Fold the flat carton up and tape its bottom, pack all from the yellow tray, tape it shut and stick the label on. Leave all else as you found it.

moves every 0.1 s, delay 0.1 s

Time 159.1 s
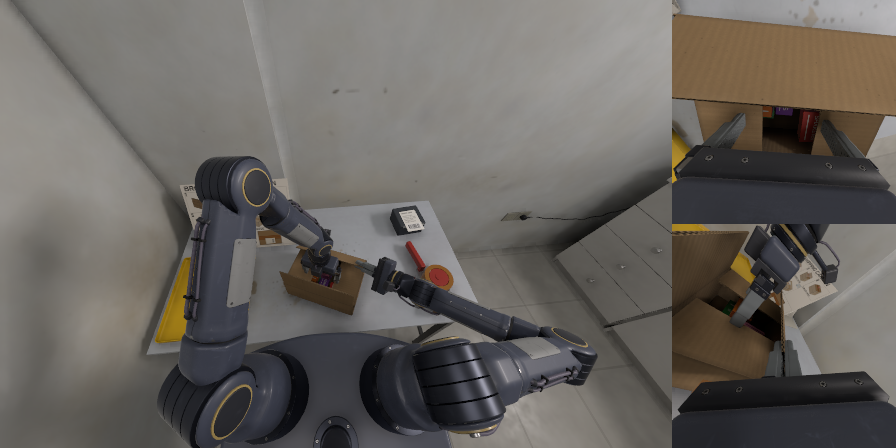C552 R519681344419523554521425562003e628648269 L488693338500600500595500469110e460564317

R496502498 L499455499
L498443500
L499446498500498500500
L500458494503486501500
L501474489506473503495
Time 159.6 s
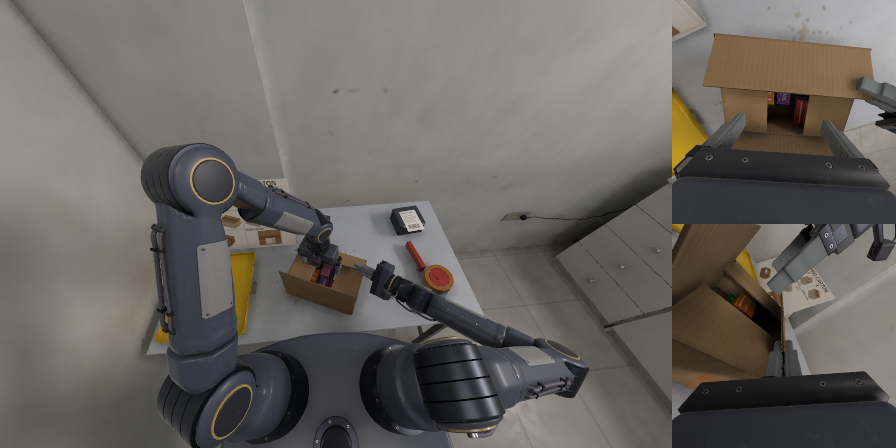C552 R518682343420520556518418555003e626653265 L488672337500600501595500470110e451551306

L501485485507465504500
L500491483506464504492e522487476
L499494481507464503500
L498496479509463503500
L500497481511465502500
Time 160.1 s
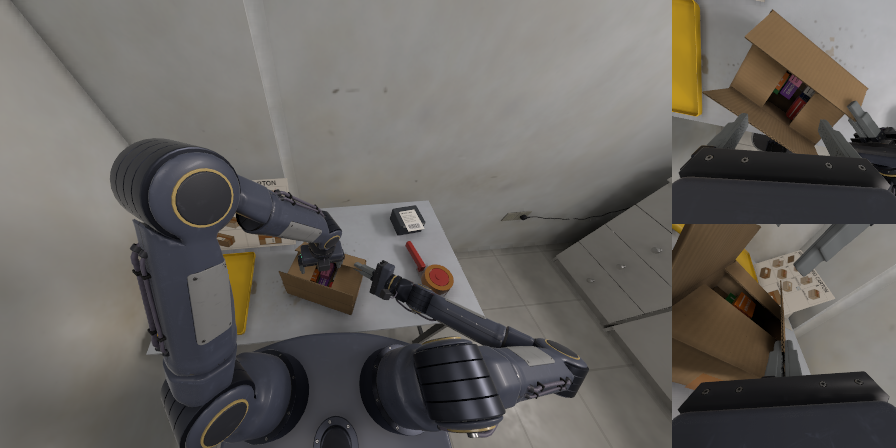C552 R518682343420520556518418555003e626653265 L489664331492599509597506522102e461542291

L501501485513469501500
L502516494509481500500
L502531503504493499500
L504529515
L507516523500500500494
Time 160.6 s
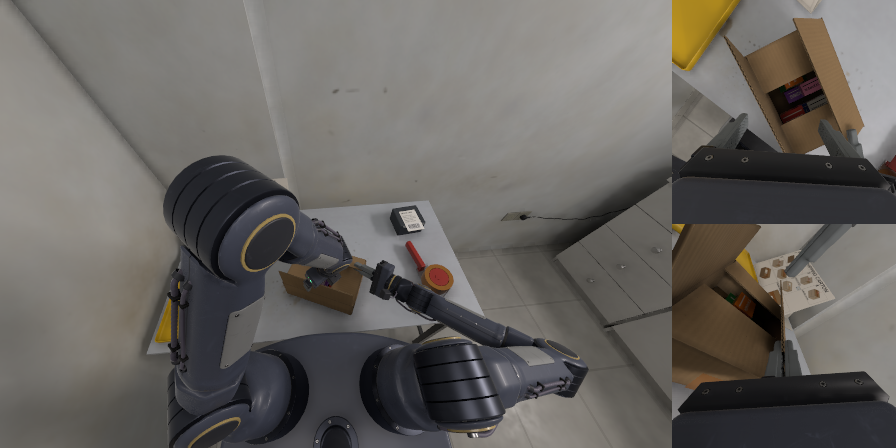C552 R518682344420520556518418555003e626653266 L490667325483597519575500566102e480543284

L509509528
L510509529500501500480
L510515528
R498499499500499500519 L510518524
R498499498 L506513514
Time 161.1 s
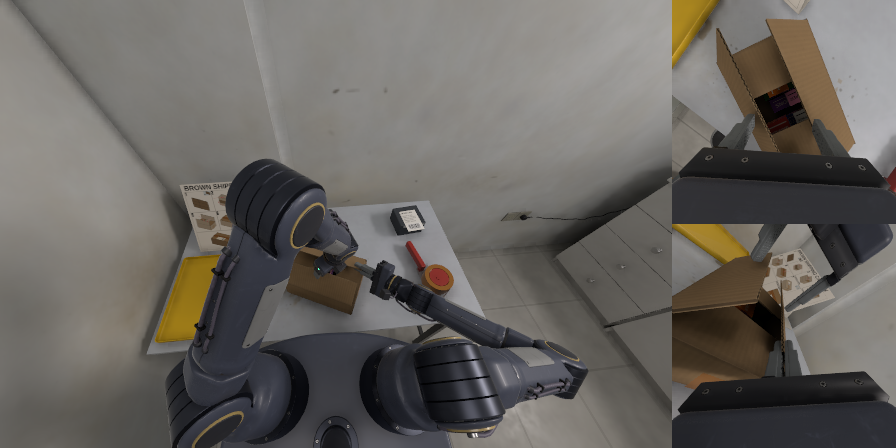C552 R518682344420520557518418554003e626653265 L494677339481596518575502567083e485552295

L503505506
hold
hold
hold
hold
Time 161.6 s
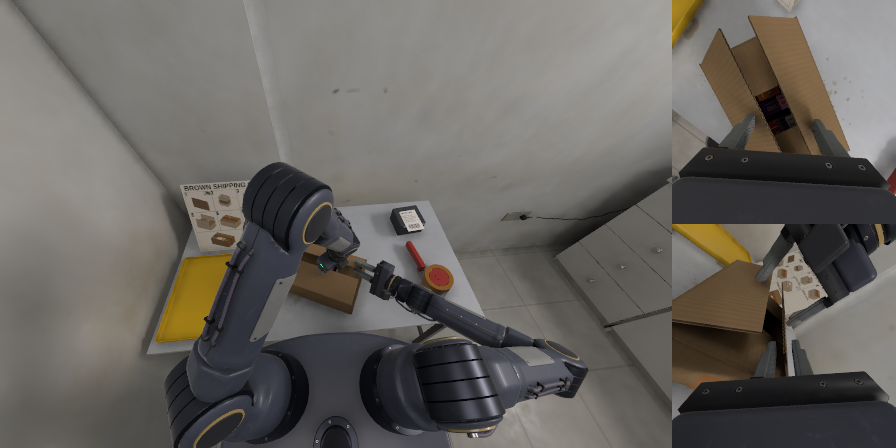C552 R518682344420520556518418555022e626653265 L495680342482597519575501567083e486555298

hold
R513500495
R526500490 L500503500500500499481
R532500488500499499500 L500510500
R531501489499497496503 L501519500500501500479
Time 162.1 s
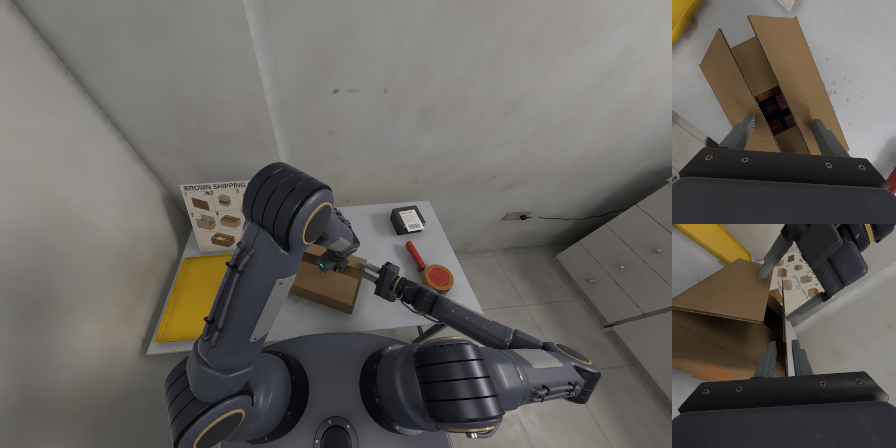C552 R523682342420520556518418555022e629648262 L495680343482597519574500567083e486555298

R529505493497491485500 L499523498500501500500
R527508498496483475507 L498522496500500500482
R527509504495479471500 L497519496
R530509509494477471510 L497518495
R533508513493476472500 L497512496
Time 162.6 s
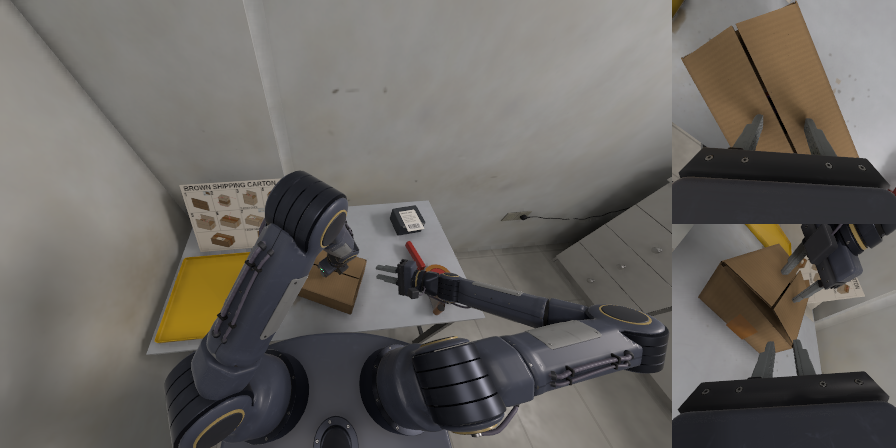C552 R539685339420547537481421559029e632609278 L495689342482596520575500566059e491561301

R535506515493475474504
R537506517492473475500 L497504497
R538507517491473476504e452475545 L497504497499500500500
R538506518489472477500e458493542
R538506518488471478503
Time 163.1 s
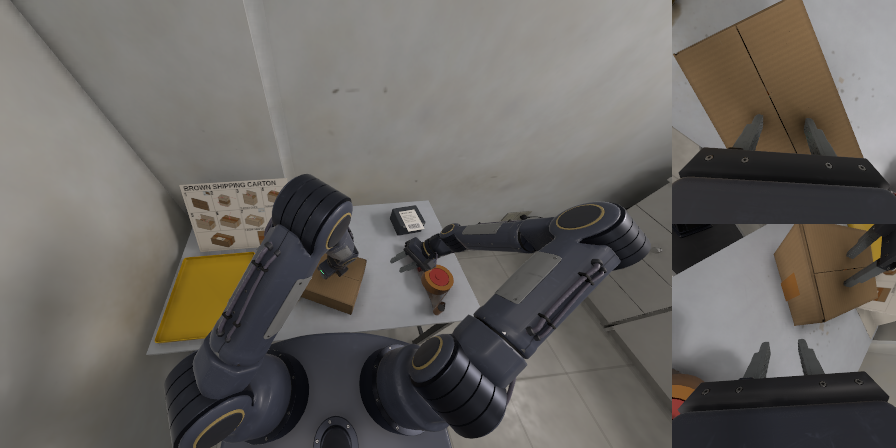C552 R558689348443582496425450544040e607578306 L496691342483596520575500566059e492563301

R537506518486470480500
R536506516485470482500
R535505514484470483500
R532505512482470485500
R529506510480470486500
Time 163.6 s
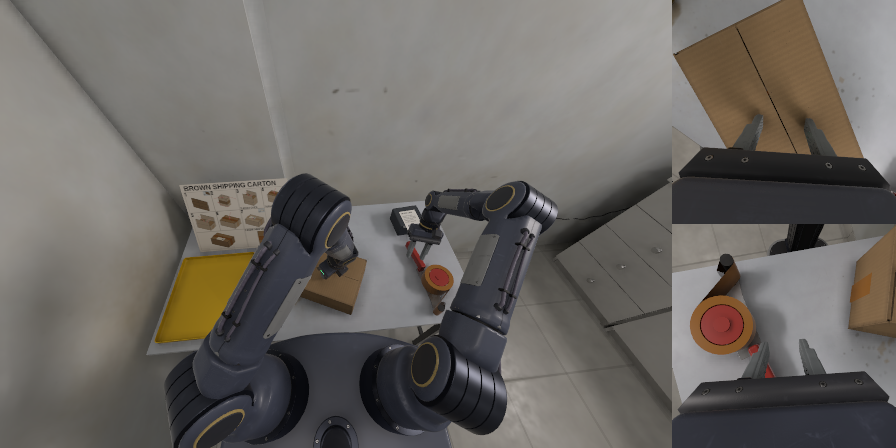C552 R578692358487589456401487503043e589586325 L496691342483597520575500566059e492563301

R523507507481472488503
R513505503487482492500
R504503499
hold
hold
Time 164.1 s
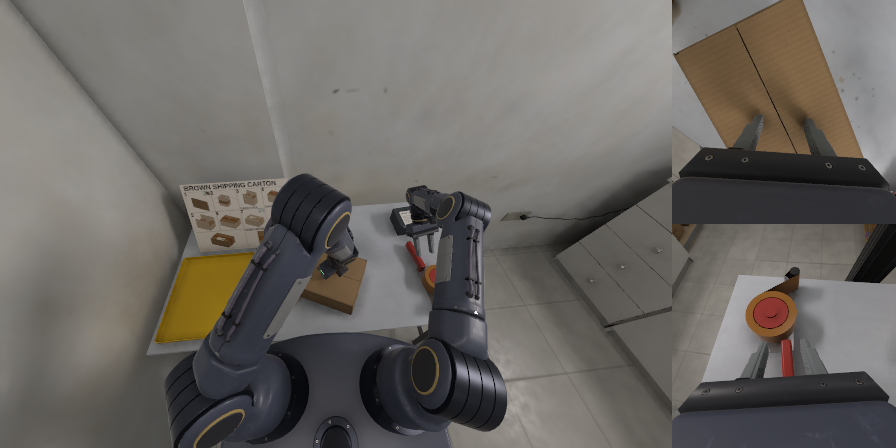C552 R588693361521574437405500469046e575603335 L496691342483597520575500566059e493563301

hold
hold
hold
R498518498
R498536498500501500497
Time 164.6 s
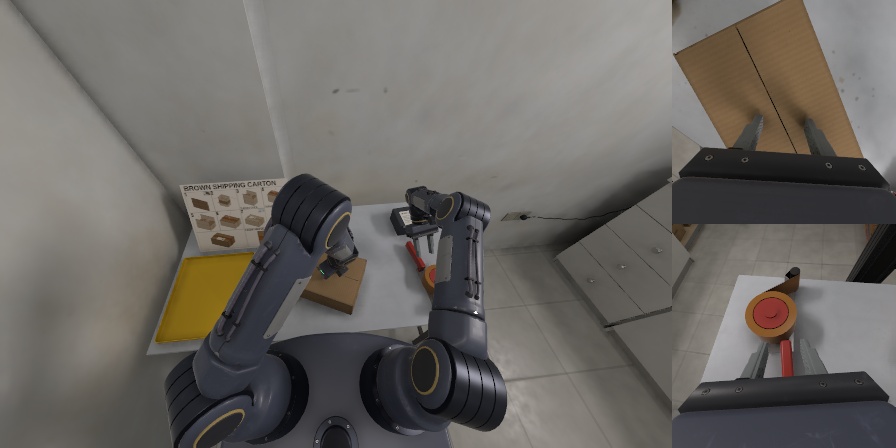C552 R588694361521574437405500468046e575603335 L496691342483597520575500566059e492563301

R499539498
R499534499
R499527499501500500497
R499522499
R499513499
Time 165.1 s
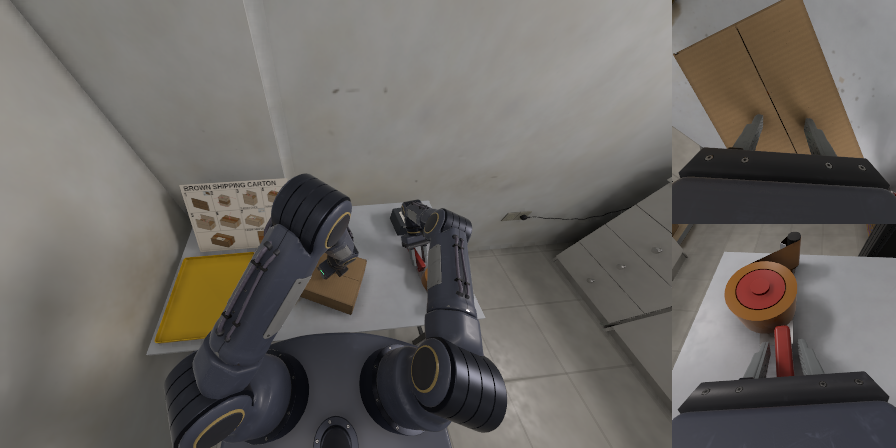C552 R587713361520574436405500469040e573619337 L496691342483597520575500566059e492563301

hold
hold
R499499499500500500460
hold
hold
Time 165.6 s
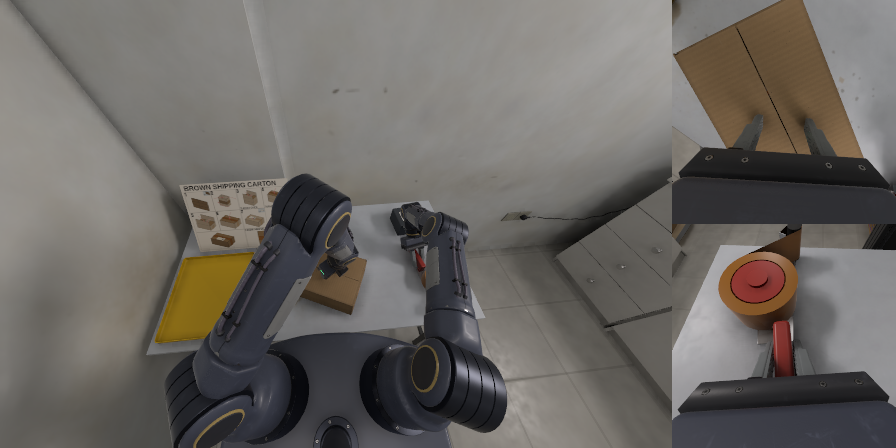C552 R587715361520574436405500469022e572623337 L496691342483597520575500566059e493563301

hold
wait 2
R499480499
R499461499
R500449499
R497451500499499500500
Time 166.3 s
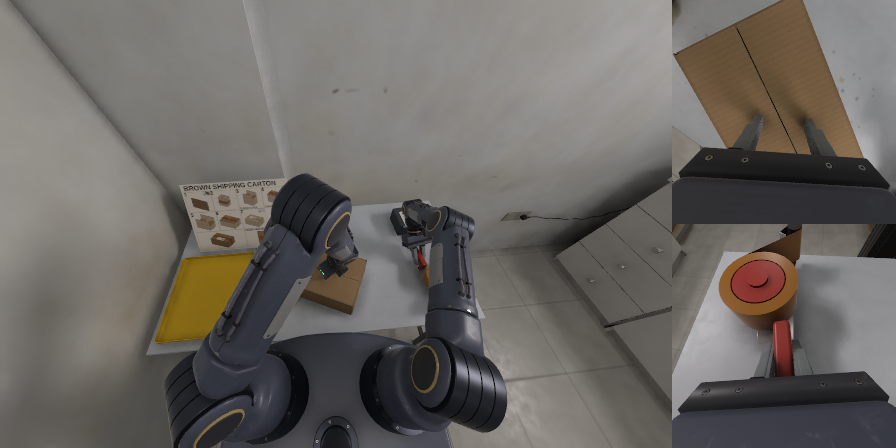C553 R587708361520575437405499469022e574614336 L496691342483597520575500566059e492563301

R488450505501495507500
R477452511503489514500e505463492
R469454512504485519500
R465457511503483521500
R461458511503481521500
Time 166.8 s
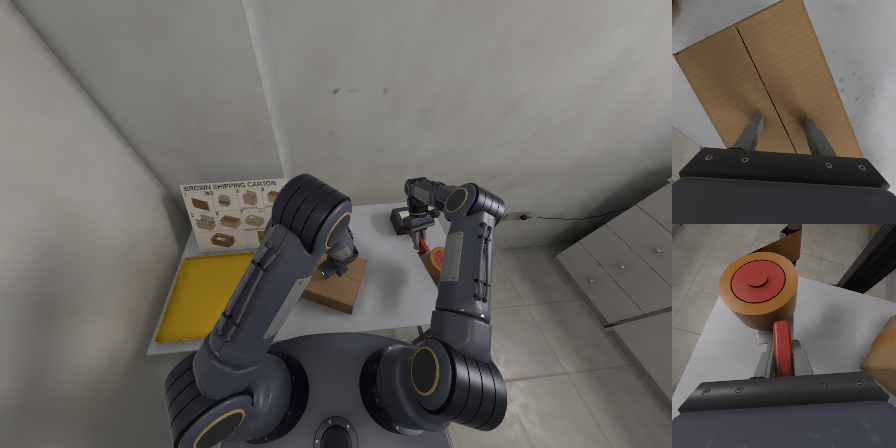C552 R579684365514581444412484455022e577593332 L496691342483597520575500566059e493563301

R459459510504480520500
R457461508505479520500
R458463506504479519500
R457465505504478518500
R455467504504478518500
